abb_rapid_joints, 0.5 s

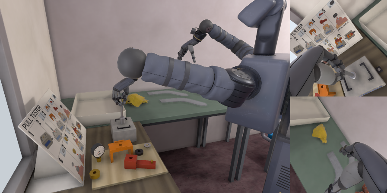R joints 111 46 -75 112 81 -97 64, 500 -169 366, 0 0 -100, 100 0 0, 96, tips 15 -12 123, 21 106 124, 4 106 125, -13 107 122, -28 104 102. L joints 113 49 -113 105 70 -97 114, 553 315 194, 0 0 -100, -48 -88 0, 5, tips 15 -36 125, 24 -56 126, 6 -57 126, -10 -40 66, -21 -39 60. Torso joints 606. Base. Camera -125 812 505, 68 -66 -32, -70 -71 -1
T_ROB_R: MoveAbsJ [111.2,46.4,-74.9,111.9,81.2,-97.3,63.6], vmax, fine, tool0;
T_ROB_R: g_MoveTo 96.0;
T_ROB_R: Set_thumb [14.9,-12.0,123.1];
T_ROB_R: Set_index [21.1,105.6,124.2];
T_ROB_R: Set_middle [3.9,106.3,125.3];
T_ROB_R: Set_ring [-12.5,106.7,121.6];
T_ROB_R: Set_little [-28.1,104.4,102.2];
T_ROB_L: MoveAbsJ [113.0,48.6,-112.7,104.7,69.5,-97.2,114.1], vmax, fine, tool0;
T_ROB_L: g_MoveTo 4.9;
T_ROB_L: Set_thumb [15.0,-36.4,125.5];
T_ROB_L: Set_index [24.5,-56.1,126.2];
T_ROB_L: Set_middle [6.4,-56.5,126.4];
T_ROB_L: Set_ring [-10.1,-40.0,65.9];
T_ROB_L: Set_little [-21.2,-38.8,59.7];
Set_torso [606.0];
Set_base [0.0,0.0,0.0];

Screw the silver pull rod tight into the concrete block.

T_ROB_R: MoveAbsJ [111.2,46.4,-74.9,111.8,81.3,-97.3,63.5], vmax, fine, tool0;
T_ROB_L: MoveAbsJ [114.3,63.9,-112.0,112.7,65.4,-70.3,69.3], vmax, fine, tool0;
T_ROB_L: g_MoveTo 0.0;
T_ROB_L: Set_thumb [15.1,-51.3,120.5];
T_ROB_L: Set_index [23.1,-49.4,123.5];
T_ROB_L: Set_middle [6.2,-50.8,122.8];
T_ROB_L: Set_ring [-10.1,-40.0,60.9];
T_ROB_L: Set_little [-20.3,-39.9,54.9];
